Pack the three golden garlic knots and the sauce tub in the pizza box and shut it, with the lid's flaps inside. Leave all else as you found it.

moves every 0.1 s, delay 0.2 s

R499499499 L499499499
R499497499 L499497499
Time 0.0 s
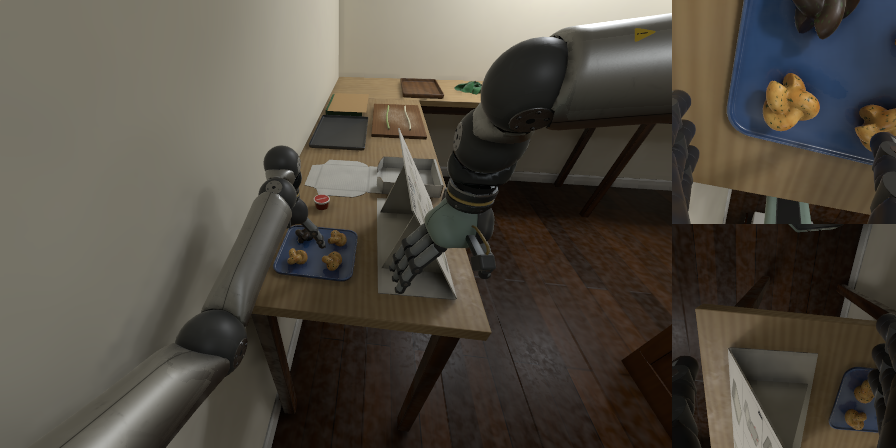C540 R544593328500600499400499494126t500425645i523574647m500574647r477574647e604502286 L472631384500600500600500506126t500576645i523426647m500426647r477426647e453603301 E497540

R499493498e498494502 L499493499e501492501
R499487498e498488502 L499487498e501486501
R499482498e498483502 L499481498e500480501
R499478498e498481502 L499477498e500478502
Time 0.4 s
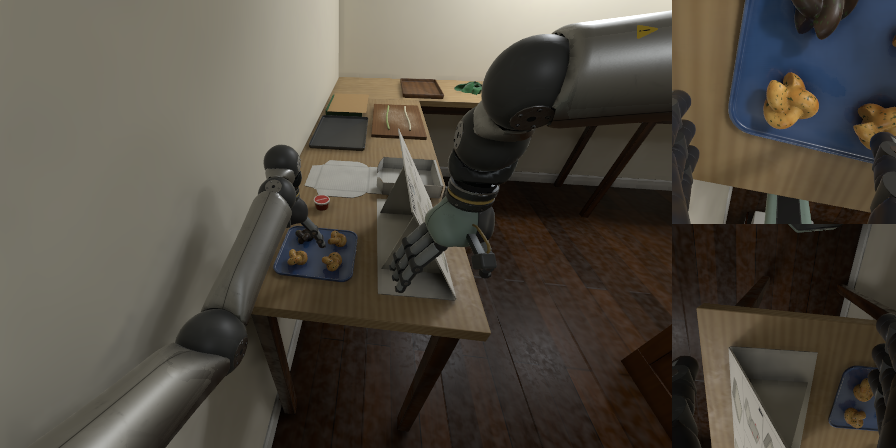C540 R544593328499600499400499494126t500425645i523574647m500574647r477574647e604502286 L472631384500600500600500506126t500576645i523426647m500426647r477426647e453603301 E497540

R499474499e498478501 L499473499e500475503
R499476499e498479501 L499477499e501477502
R499479499e498480502 L499479499e501478501
R499480499e498481503 L499480498e500478501
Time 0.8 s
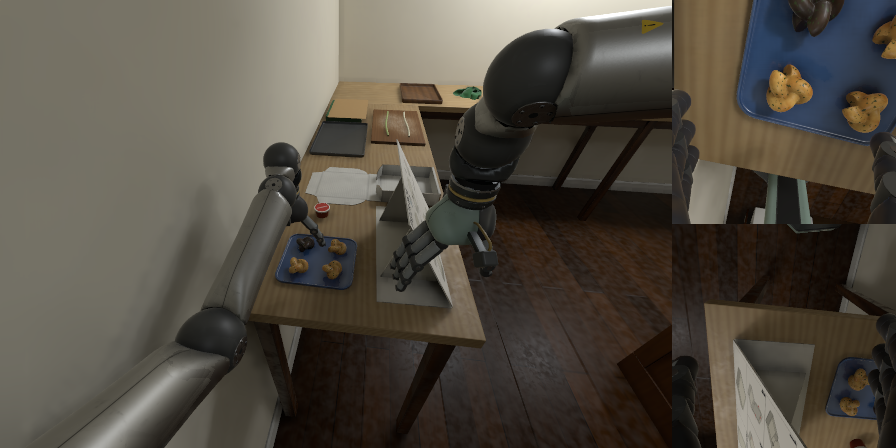C540 R544592328499600499400499494126t500425645i523574647m500574647r477574647e604501286 L472629385500600500600500506126t500576645i523426647m500426647r477426647e453602302 E497540

R499479499e498480503 L499479498e500477501
R499478499e498480502 L499479499e500477501
R499479498e498480502 L499479499e501477501
R499480498e498480502 L499480498e501478501
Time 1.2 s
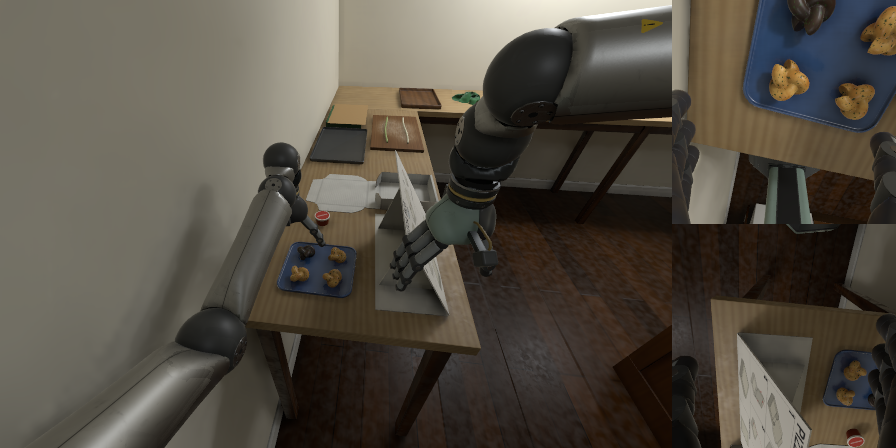C540 R544592328499600499400499494126t500425645i523574647m500574647r477574647e604501286 L472629384500600500600500506126t500576645i523426647m500426647r477426647e453602302 E497540

R499479499e498480503 L499479498e500477501
R499478499e498480502 L499478499e500477502
R499479498e498481502 L499478499e501477502
R499479498e498481502 L499479498e501478501
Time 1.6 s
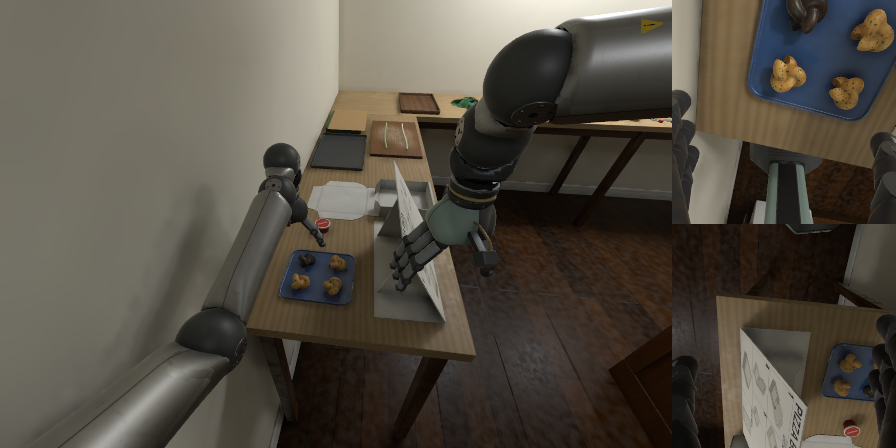C540 R544592328499600499400499494126t500425645i523574647m500574647r477574647e604502286 L472629384500600500600500506126t500576645i523426647m500426647r477426647e453603302 E497540

R499480499e498481503 L499480498e501478501
R499480499e498480503 L499480499e500478501
R499481498e498481503 L499481499e500478501
R498484498e498482504 L499484499e500479500
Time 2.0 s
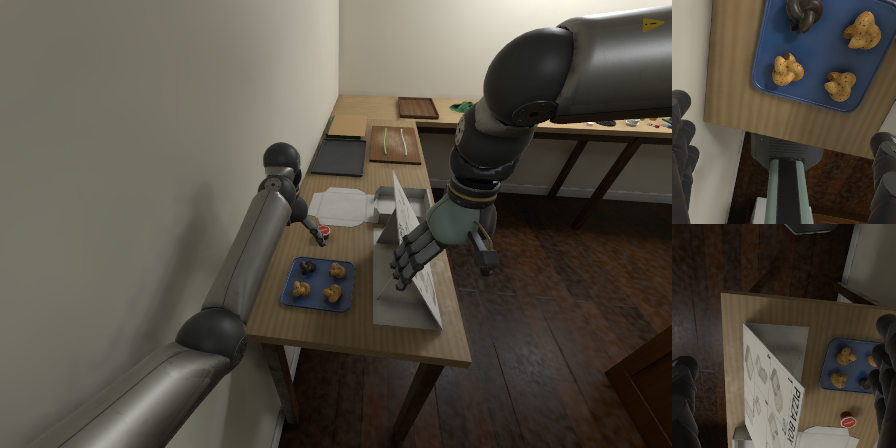C540 R544592328499600499400499494126t500425645i523574647m500574647r477574647e604501286 L472629384500600500600500506126t500576645i523426647m500426647r477426647e453602302 E497540

R498490498e498488504 L499490498e501485500
hold
hold
hold
